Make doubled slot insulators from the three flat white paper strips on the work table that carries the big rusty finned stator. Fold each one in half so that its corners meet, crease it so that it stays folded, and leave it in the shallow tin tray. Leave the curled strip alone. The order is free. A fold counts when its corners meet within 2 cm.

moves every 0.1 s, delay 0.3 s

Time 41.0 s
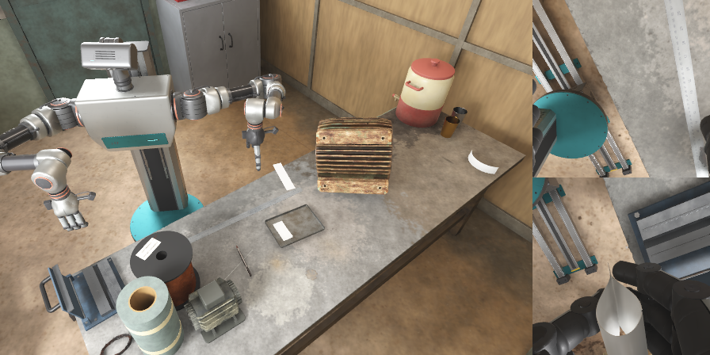C544 R333744444501600499530499405000t500487644i523503646m500504646r477503646e250696473 L490750537500600500517500401126t500574645i523427647m500427647r477427647e507713615

R451492511501510500500r500501500
R451496511501510501500m500501500
R451498511501511501500t500499500
R450499510501511500500
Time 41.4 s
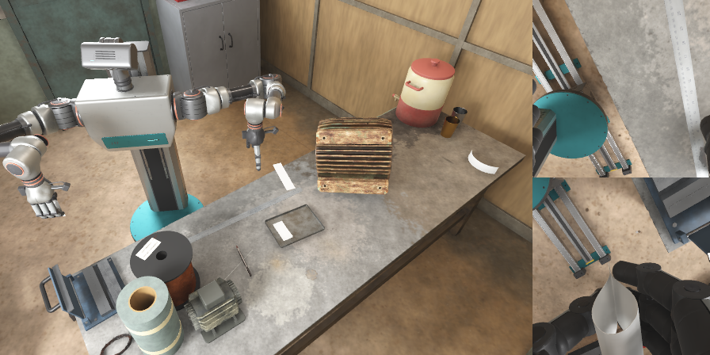C544 R313737449501600499515499401001t500486644i523503646m500504646r477503646e233695485 L490750537500600500517500401126t500574645i523427647m500427647r477427647e507713615

R450500510500510500500
R451501510500509501500
R461500509500508501500
R473500506501506501500
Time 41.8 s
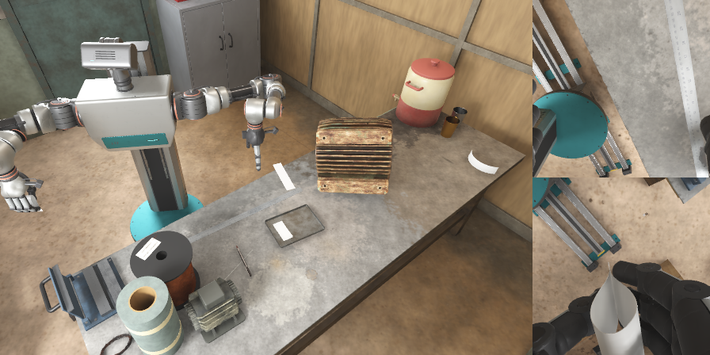C544 R291736454501600500499500400002t500485644i523503646m500505646r477504646e219698501 L490750537500600500517500401126t500574645i523427647m500427647r477427647e507713615

R486500502501503501500
R496500500
hold
hold
